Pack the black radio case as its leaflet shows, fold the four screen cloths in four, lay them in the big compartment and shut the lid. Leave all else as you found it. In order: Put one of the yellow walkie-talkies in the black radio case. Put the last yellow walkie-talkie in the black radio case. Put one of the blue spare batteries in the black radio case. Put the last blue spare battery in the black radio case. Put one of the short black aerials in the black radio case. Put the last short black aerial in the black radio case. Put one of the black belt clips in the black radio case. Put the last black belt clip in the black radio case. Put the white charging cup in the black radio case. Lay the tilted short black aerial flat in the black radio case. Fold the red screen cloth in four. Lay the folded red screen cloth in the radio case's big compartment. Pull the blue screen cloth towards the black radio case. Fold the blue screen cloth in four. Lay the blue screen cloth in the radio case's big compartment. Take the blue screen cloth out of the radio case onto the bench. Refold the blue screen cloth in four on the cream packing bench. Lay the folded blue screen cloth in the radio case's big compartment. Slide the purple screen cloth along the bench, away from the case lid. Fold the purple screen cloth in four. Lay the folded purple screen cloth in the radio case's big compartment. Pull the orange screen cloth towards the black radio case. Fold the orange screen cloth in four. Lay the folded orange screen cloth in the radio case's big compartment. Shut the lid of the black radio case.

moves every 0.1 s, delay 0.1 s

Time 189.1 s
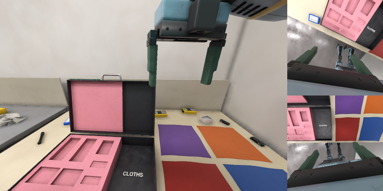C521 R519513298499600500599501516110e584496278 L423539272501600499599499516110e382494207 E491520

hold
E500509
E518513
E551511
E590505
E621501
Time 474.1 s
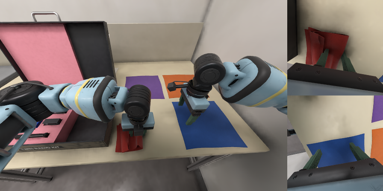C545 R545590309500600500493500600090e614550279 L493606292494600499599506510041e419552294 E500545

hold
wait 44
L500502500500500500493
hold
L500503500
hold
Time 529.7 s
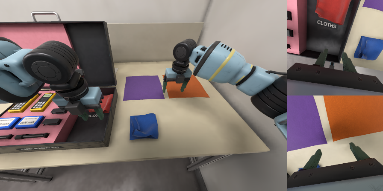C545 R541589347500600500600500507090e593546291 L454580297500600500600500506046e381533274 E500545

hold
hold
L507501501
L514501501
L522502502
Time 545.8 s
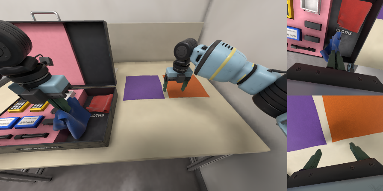C545 R541589347500600500600500507090e593545291 L430572299500600500600500507004e367536258 E500545

L494503500
hold
hold
hold
hold
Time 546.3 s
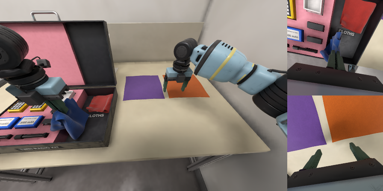C545 R541589347500600500600500507090e593545291 L429572299500600500600500507004e366537257 E500545

hold
hold
hold
hold
L501503500
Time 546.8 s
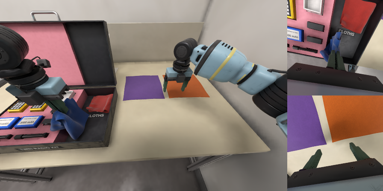C545 R541589347501600500600499507090e593545291 L429572299500600500600500507004e367536257 E500545

L501507501
L501511501
L502513501501500500500
L505513501
L507513501e503501504
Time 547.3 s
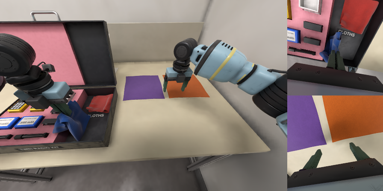C545 R541589347501600500600499507090e593545291 L430578299500600500600500506004e367539257 E500545

L509513501
L510513501
L510513501
L510512501
L510512501
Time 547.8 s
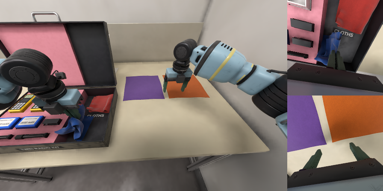C545 R541590347501600500600499507090e593545291 L435586300500600500600500507004e369541261 E500545

L511512501
L512511501
L511511501
L511511501
L511511501
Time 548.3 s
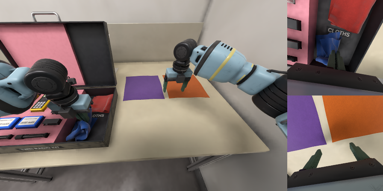C545 R541589347501600500600499507090e593545291 L441592300500600500600500507004e372544266 E500545

L512511501
L511511501
L511511500
L512511501e507501508
L511510501
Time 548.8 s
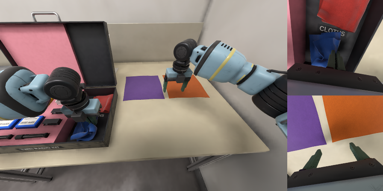C545 R541589347501600500600499507090e593545291 L447598301500600500600500507004e376546270 E500545

L509508501
L507507500
L505505500
L503503500
hold
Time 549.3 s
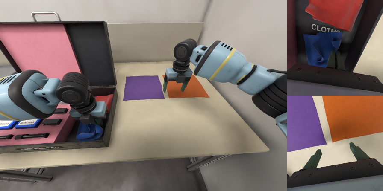C545 R541589347501600500600499507090e593545291 L451601301500600500600500507004e379547273 E500545

L500500500
hold
L500500500500500500533
hold
L500500500
hold
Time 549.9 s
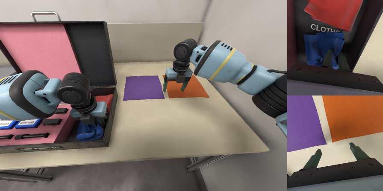C545 R541589347500600500600499507090e593545291 L451601301500600501600500507035e379547273 E500545

hold
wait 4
L500493500
L499485500
L499477500
L500472500
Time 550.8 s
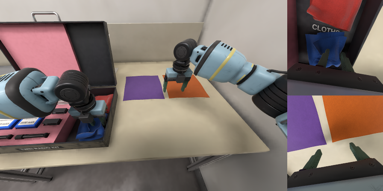C545 R541589347500600500600499507090e593545291 L451597301500600500600500507037e379545273 E500545

L503472500500502500500
L508475501500505500504
L517482502499509500500
L525488502499513500504
L529492502500516500500e523492518
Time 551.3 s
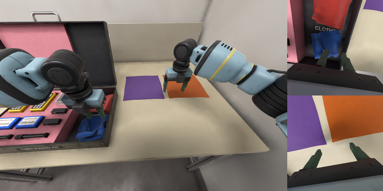C545 R541589347501600500600499507090e593545291 L456584302500600500600500496044e385540278 E500545

L529492502500516500500
L527494503500516500500
L525496502500516500503
L521499502500516500500
L517500502500516500500
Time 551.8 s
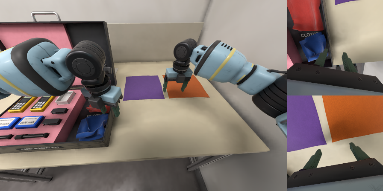C545 R541589347501600500600499507090e593545291 L470581303500600500594500467047e397538286 E500545

L516501502500516500500
L516502502500515500500
L514502502500514500500
L512502502500513500503
L510501502500510500500
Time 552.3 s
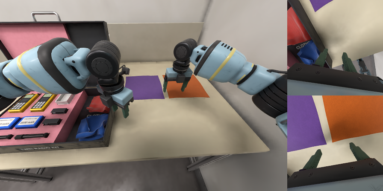C545 R541589347501600500600499507090e593545291 L478582304500600499581500441047e404538290 E500545

L507501501500507500500
L504500500
hold
hold
hold
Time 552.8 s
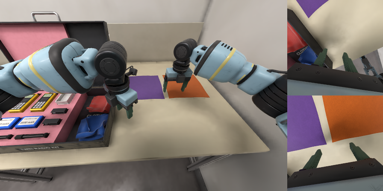C545 R541589347501600500600499507090e593545291 L481582304500600499576500435050e406539290 E500545

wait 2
L494500499500498500500
L487500499500495500496
L480500498501492500500
L475500497501491500496e475497488
L472500497500489499500
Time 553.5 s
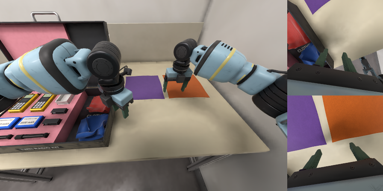C545 R541589347500600500600500507090e593545291 L475582303500600500581500442044e399538287 E500545

L471500497500488500500
L470501497500489500500
L470501497500489500496
L471502497500488500500
L471504497500488500500
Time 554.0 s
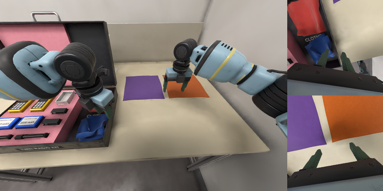C545 R541589347500600500600500507090e593545291 L459582302500600501592500460040e384540278 E500545

L471506497500489500500
L472508497500489500497
L473509497499489500500
L475511498499490500500e482501480
L482516499500493501500e488503486
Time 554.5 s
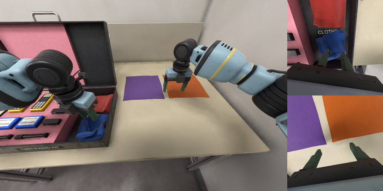C545 R541589347500600500600500507090e593545291 L444586300501600500598499480037e373542267 E500545

L490521499500496501500
L496524499500499500500
L499523501
L500519501
L501514500
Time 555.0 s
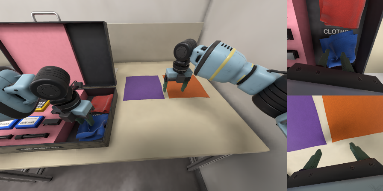C545 R541589347500600500600500507090e593545291 L440598300500600500599500485037e371547264 E500545

L500507500
L500502500
hold
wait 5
L500501500
hold
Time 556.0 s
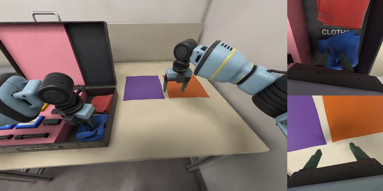C545 R541589347501600500600499507090e593545291 L440600300500600500599500485037e371548264 E500545

L500502500
L500502500
L500502500
hold
L500501500
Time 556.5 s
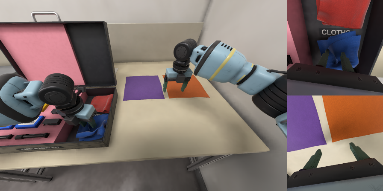C545 R541589347501600500600499507090e593545291 L440601300500600500599500485037e371548264 E500545

L500502500
L500502500
hold
L500501500
L501502500500500500507
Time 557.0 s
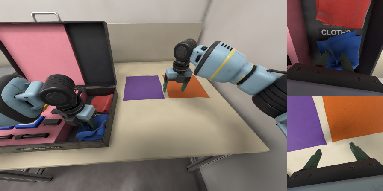C545 R541589347501600500600499507090e593545291 L440602300500600500599500485037e371548264 E500545

L502502500
L503502500500500500511
L504502499
L504502499500500500507
L504501499
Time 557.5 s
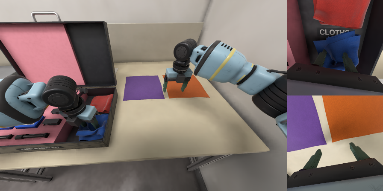C545 R541589347501600500600499507090e593545291 L441603300500600500599500485057e372549265 E500545

L504501500500500500507
L504502500
L504502500500500500506
L504501499
L503501499
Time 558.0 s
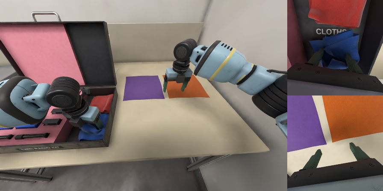C545 R541589347501600500600499507090e593545291 L443604300500600500599500485070e373550267 E500545

hold
hold
hold
L500495500
L500489500
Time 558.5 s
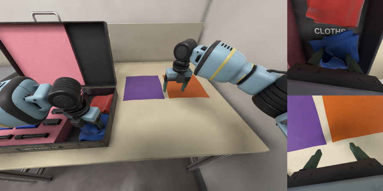C545 R541589347501600500600499507090e593545291 L444603299500600500599500485070e374549267 E500545

L500483500
L500479500500499500500
L499477502500498500500
L499477506500496500500
L498479510500493500500
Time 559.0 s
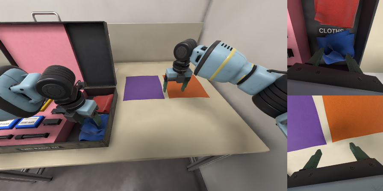C545 R541589347501600500600499507090e593545291 L444592301500600501599500488070e374545268 E500545

L497481513499491500500
L497482514499490500500
L497484513500491500500
L498488510500493500500
L499492507500495500500
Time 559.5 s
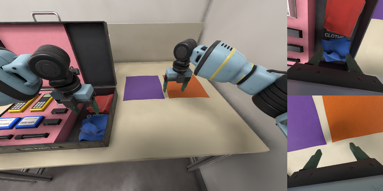C545 R541589347501600500600499507090e593545291 L442583307500600500600500505070e376542270 E500545

L499495504
hold
hold
hold
L499501499500503500500
L499501498500507500495
